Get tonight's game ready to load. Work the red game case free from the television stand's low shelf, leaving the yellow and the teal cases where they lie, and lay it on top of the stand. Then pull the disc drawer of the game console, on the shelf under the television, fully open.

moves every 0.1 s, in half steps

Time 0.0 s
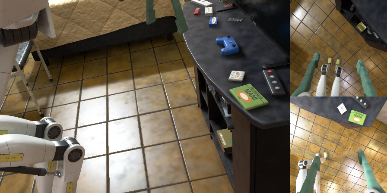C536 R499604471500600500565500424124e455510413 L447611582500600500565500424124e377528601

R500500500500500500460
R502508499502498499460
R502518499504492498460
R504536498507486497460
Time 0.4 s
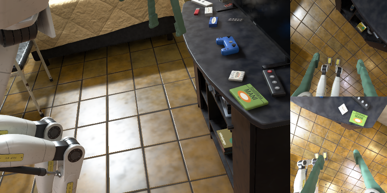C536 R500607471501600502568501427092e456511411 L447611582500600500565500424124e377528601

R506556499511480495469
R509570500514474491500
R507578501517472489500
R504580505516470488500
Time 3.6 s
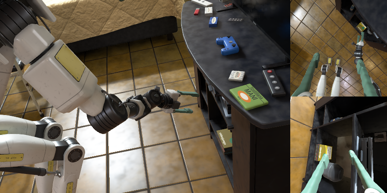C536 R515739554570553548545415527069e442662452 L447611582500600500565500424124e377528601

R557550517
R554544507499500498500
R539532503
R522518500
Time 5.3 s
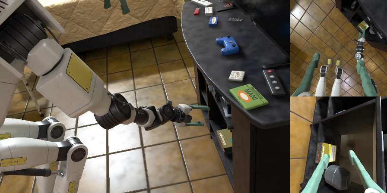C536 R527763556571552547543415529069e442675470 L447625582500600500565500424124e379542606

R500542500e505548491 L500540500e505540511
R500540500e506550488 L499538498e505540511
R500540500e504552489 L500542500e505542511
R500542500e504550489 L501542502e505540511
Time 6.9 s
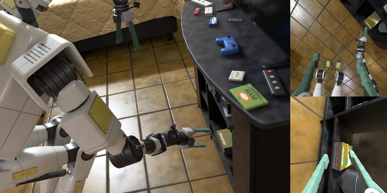C536 R527801557571552547543415529069e445718463 L450671584495600496565500424124e388585616

R503538501502500499500e501542497 L505548506e512546510
R500538500e499542498 L504544505499500503500e511544508
R500538500e498540501 L504540505e510540506
R500534500e498536501 L506536504e507536505
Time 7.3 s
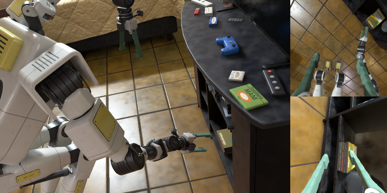C536 R527808557572552547543414528069e445727462 L451680585493600494565500424124e390595618

R501532502e497534504 L504530503e505530506
R501532502e497532504 L504524503e503526505
R500528500e497530504 L504518503e501520502
R500522500e496522502 L501512502e500514500
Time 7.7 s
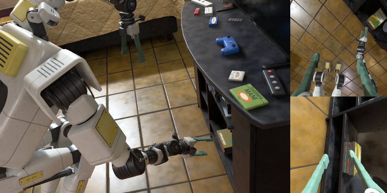C536 R527816557572552547543414528069e444734463 L452687586493600494565500424124e391601619

R500514500e495512504
hold
hold
R500502500
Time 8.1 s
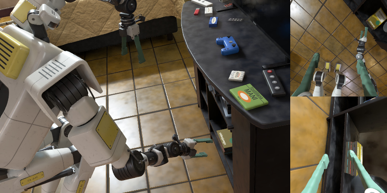C536 R527818557572552547543414528069e444736463 L452687586493600494565500424124e391601619

hold
hold
R520502504
R538504506
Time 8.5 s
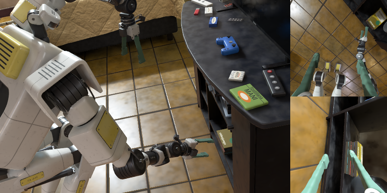C536 R530818557572551547543414528069e444735464 L452687586493600494565500424124e391601619

R543504506
R538504504
R529500504
R516500501
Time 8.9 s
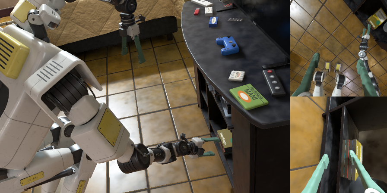C536 R537819558572551547543414528069e449733469 L452687586493600495565500424124e391601619

R512500501
R512500501
R512500501
R512500503
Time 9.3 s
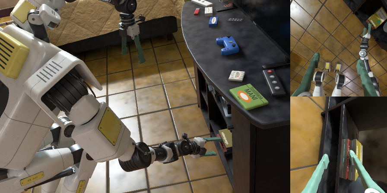C536 R539819558572552547543414528069e450733471 L452687586493600495565500424124e391601619

R514500502
R513500500
R512502501
R512500503
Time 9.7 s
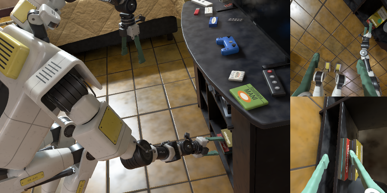C536 R542819558572552547543414528069e452732473 L452687586493600495565500424124e391601619

R512500503
R512500501
R512500501
R512500501
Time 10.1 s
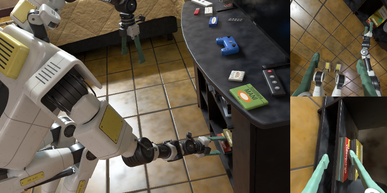C536 R545819559572552547543414528069e453731475 L452687586493600495565500424124e391601619

R512500503
R512500503
R512500503
R510502502
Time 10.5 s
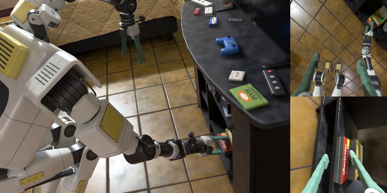C536 R548819559572552547543414528069e455730478 L452687586493600495565500424124e391601619

R507510501
R502516499
R496514497
R490508498
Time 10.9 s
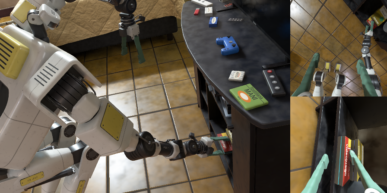C536 R549820559572551547542414528069e455729481 L452687586493600495565500424124e391601619

R475508494 L503502501
R459508493
R447508492
R442508490 L500500500
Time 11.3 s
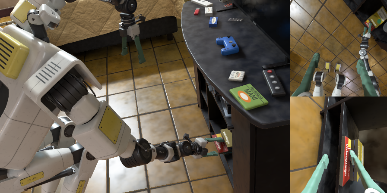C536 R540820559572551547543414528069e451732475 L452687586493600494565500424124e391601619

R446508489
R454506491
R467506496
R481504498
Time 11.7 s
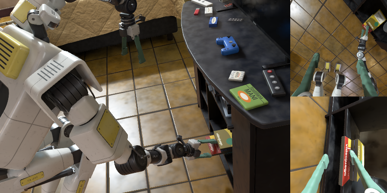C536 R532820557572551547543414528069e446735469 L452687586493600494565500424124e391601619

R490496498
R495488498
R497488499500500500500
hold
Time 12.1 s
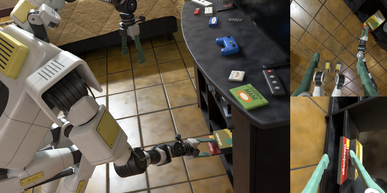C536 R531819557572551547543414528069e445735466 L452687586493600494565500424124e391601619

hold
hold
R504500500
R510500502
R512500501
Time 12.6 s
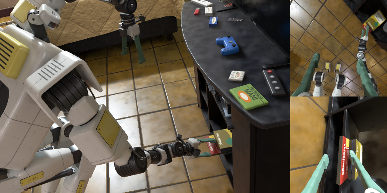C536 R532819557572551547543414528069e446735466 L452687586493600494565500424124e391601619

R510500502
R510500502
R510500502
R512500501
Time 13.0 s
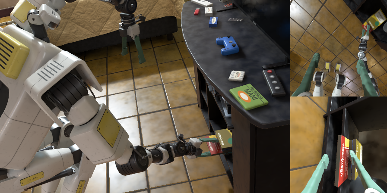C536 R535819557572551547543414528069e447734468 L452687586493600494565500424124e391601619

R512500501
R512500501
R512500501
R510500502
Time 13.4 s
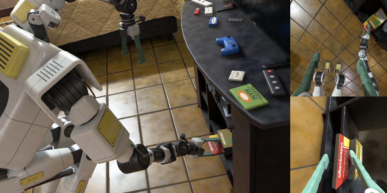C536 R537819558572551547543414528069e448734469 L452687586493600495565500424124e391601619

R510500502
R509500500
R511500499
R512500501
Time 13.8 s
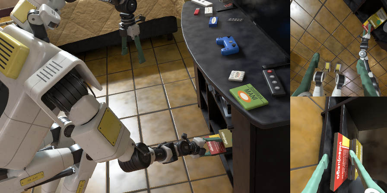C536 R539819558572551547543414528069e450733470 L452687586493600495565500424124e391601619

R507500501
R488498499
R471496496501500497463
R472492498508500489500
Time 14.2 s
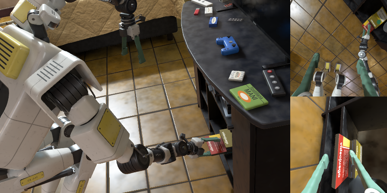C536 R536818558573550548541413527068e448734469 L452687586493600494565500424124e391601619

R481488502514500482500
R491488504514500478500
R494490505514500478500
R497492504509500487500
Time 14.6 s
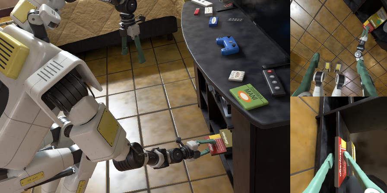C536 R534816558579533552528406518032e443735474 L452687586493600494565500424124e391601619

hold
hold
R500500500500502500469 L500500500
R500500500
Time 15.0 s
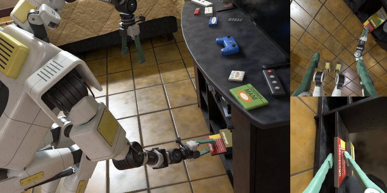C536 R534815559579532551527405517029e442735476 L452687586493600494565500424124e391601619

R500500500500500500500
hold
hold
hold
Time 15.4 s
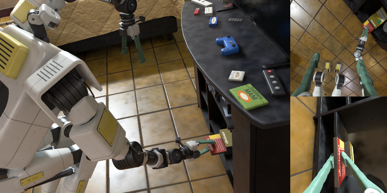C536 R534814559580530552526405516014e442735476 L452687586493600495565500424124e391601619

hold
hold
R497508499
R496496500499500507500
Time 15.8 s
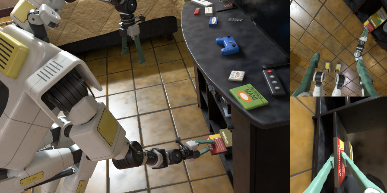C536 R534814559580530552525405516013e442735477 L452687586493600494565500424124e391601619

R491482500503500510500
R492472497505500511500
R493468499508500507500
R491478500508500503500
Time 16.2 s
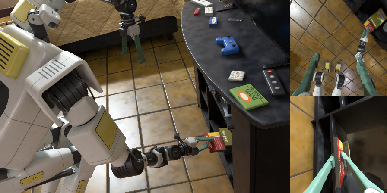C536 R532808558578533553532406512012e442736466 L452687586493600494565500424124e391601619

R484492499
R471498496
R459498493
R449498491
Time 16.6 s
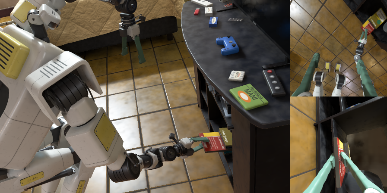C536 R527808558578533553532406511012e439737462 L452687586493600494565500424124e391601619

R443500492
R439500494
R440498491
R440496491
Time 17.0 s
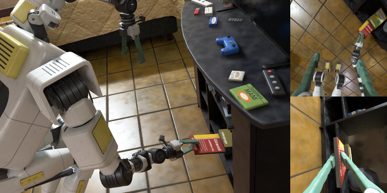C536 R512808556578533553532406511012e431739457 L452687586493600494565500424124e391601619

R441488493500500496500
R441464493498500492500e474502470
R440440491499500489500e477500462
R438430490500500487500
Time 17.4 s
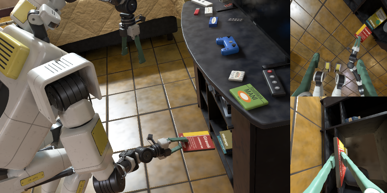C536 R500800554579530553528405512012e425739451 L452687586493600494565500424124e391601619

R438430492499500485500
R452440492500500487500
R466458494502500490500
R483478497
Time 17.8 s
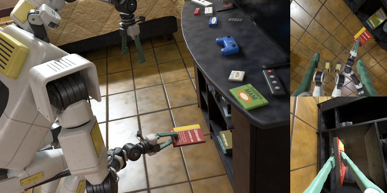C536 R489787553582523553520403512012e419739445 L452687586493600494565500424124e391601619

hold
R501500502499500498500
hold
R500500500
hold
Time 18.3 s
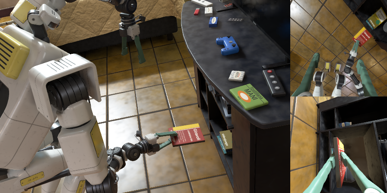C536 R488787553582522553519403512012e418739445 L452687586493600494565500424124e391601619

R500496500 L500496500
R498490501e491492495 L500490500e497490499
R499482498e484486494 L499482498e496482497
R500472500e484480494 L499472498e496474495
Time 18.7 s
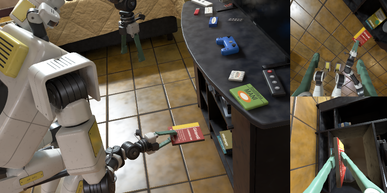C536 R488784553582522553519403512012e417737444 L452685586493600494565500424124e391599618

R500462500e486474494 L500462500e494466492
R498454501e486470494 L500454500e492458488
R500446500e488468493 L499446498e490452485
R501446502e488466494 L499448498e492454484
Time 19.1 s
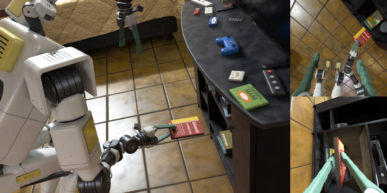C536 R488773553582523553519403512012e414731443 L452673586494600494565500424124e389590615

R501452502e489464496 L499452498500500500500e493458486
R501456502502500499500e490462498 L500458500e494460487
R502456499e490460498 L500458500e494458487
R502456499e490458498 L500456500e493458486
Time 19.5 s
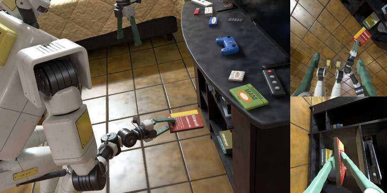C536 R489764553582522553519402512012e411723443 L452665586494600494565500424124e388581612

R500458500e491458500 L500458500e494458487
R500458500e492458502 L500458500502500499500e494458487
R500460500e492458502 L500456500e494456487
R500458500e492458502 L496448497502500499500e489450487
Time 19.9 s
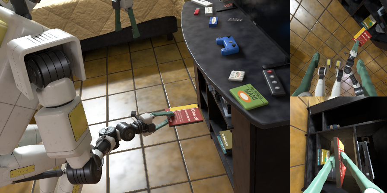C536 R489754553582522553519402512012e410713443 L452655586494600495565500424124e387571609

R501458502e492458502 L496444495501500497500e488448488
R501460502e495458503 L496442495503500496500e486446489
R500462500e495458503 L496442495503500496500e486446489
R500460500e492456502 L495438494503500496500e484444485
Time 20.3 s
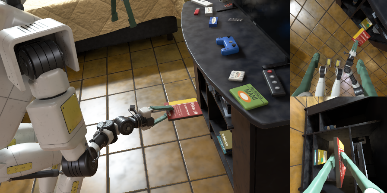C536 R489745553582522553519402512012e408704444 L451642585496600497565500424124e383559606

R500460500e492456502 L493438495503500496500e485444487
R500460500e492456502 L493438495503500496500e484444485
R500460500e494456501 L494438496503500496500e486444485
R500460500e494456501 L496438495503500496500e486444485
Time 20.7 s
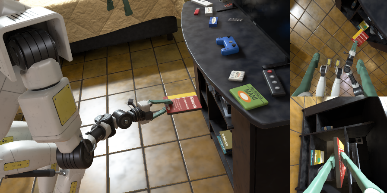C536 R489735553582522553518402512012e407694444 L449626584499600499565500424124e380547603

R500462500e492456502 L495440494503500496500e487446486
R500464500e492458502 L496442495e487448486
R499464498e494458501 L494442496503500496500e487448486
R499464498e494458501 L496444495e488448488
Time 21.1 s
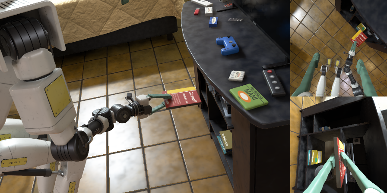C536 R489727553582522553519402512012e405685445 L448613583502600501565500424124e377535600

R500460500e494458501 L496440495503500496500e487448486
R500460500e492460502 L496442495503500496500e487448486
R500464500e492460502 L494448496504500498500e488452488
R498472501e493460503 L496456497e492456493
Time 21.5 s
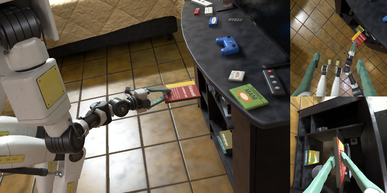C536 R489719553582522553519402512012e404676445 L447602582503600503565500424124e374523597

R498480501e494464505 L499466498501500497500e494464496
R499488498e492478502 L499480498e494476501
R499494498498500501500e495492498 L498492501
Re496500497
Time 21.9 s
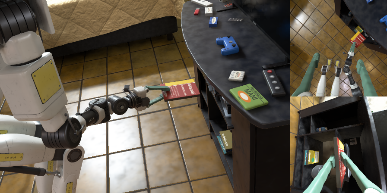C536 R488717553582523553519403512012e402671446 L447597582505600503565499424124e373518597

L500498500
R500498500
hold
R499496503
R495486507
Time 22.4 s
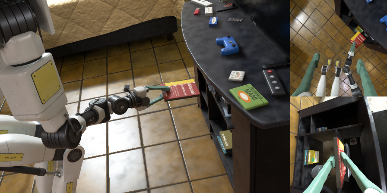C536 R488717553582523553519403512012e402671446 L447597581505600503565499424124e373518597

R490470516501498497500
R482448527
R474426537503500496500
R469414546503500496500
